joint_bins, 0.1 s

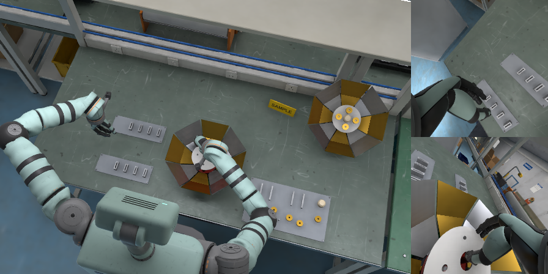R joints 41 23 -43 92 58 -76 30, 493 -18 112, 3 -1 -100, 71 71 2, 38, tips 13 14 105, 18 64 105, 4 65 105. L joints 96 80 -111 104 -97 78 -70, 429 321 217, -1 -60 -80, 15 -80 59, 16, tips 13 -25 105, 20 -54 105, 6 -54 106. Torso joints 336. Base. Camera -142 -235 1718, 39 12 -91, 27 -96 -1

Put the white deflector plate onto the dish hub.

128 128 128 127 127 129 127 73 128 128 128 128 128 128 128 128 128 128 128 128 128 128 128 128 53 128 128 128 128 128 128 128 128 128 128 128 128 128
